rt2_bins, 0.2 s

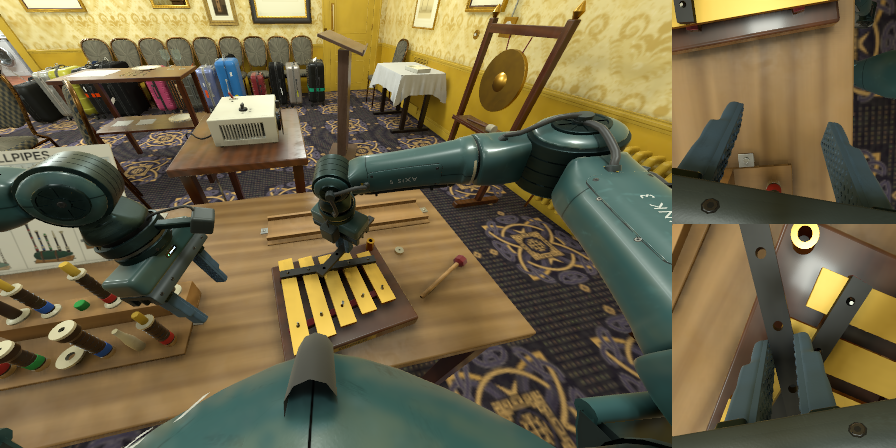R 463 -52 103, 17 -13 -98, -65 -76 -1, 17. L 310 184 175, -3 -25 -97, -99 15 -1, 60. Base. Camera 112 -6 504, 73 -6 -69, -8 -100 0

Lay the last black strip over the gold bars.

0 92 140 128 128 128 89 255 128 128 128 128 128 128 117 128 128 128
